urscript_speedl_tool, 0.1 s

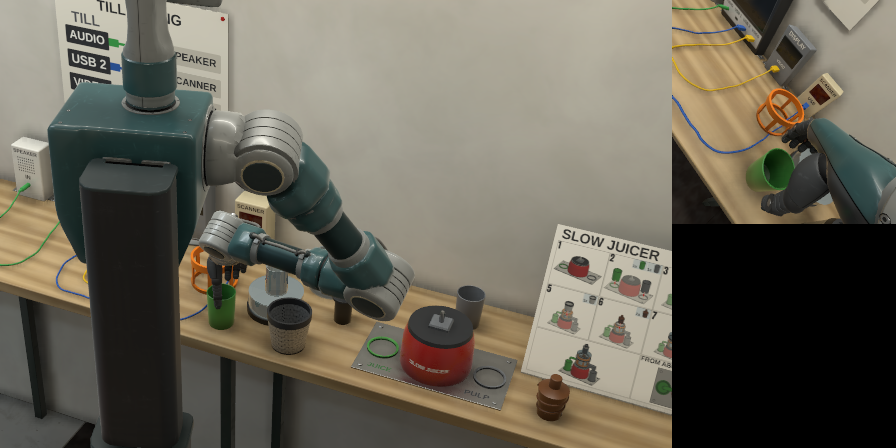R -166 1142 1593, 0 100 1, -1 -1 100, 79, tips 15 0 124, 21 94 126, 4 94 126, -13 94 122, -28 95 107. Base. Camera 1989, 3 52 85, 100 -6 0

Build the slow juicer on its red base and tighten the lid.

speedl(in_tool([-0.008, -0.006, 0.063, 0.00, 0.00, 0.00]), a=5)
rq_move(99)
set_thumb([0.000, 0.035, 0.000])
set_index([0.000, -0.032, 0.000])
set_middle([-0.008, -0.033, 0.000])
set_ring([0.000, -0.043, 0.000])
set_little([0.000, -0.044, 0.002])
set_base([0.000, 0.000, 0.00])
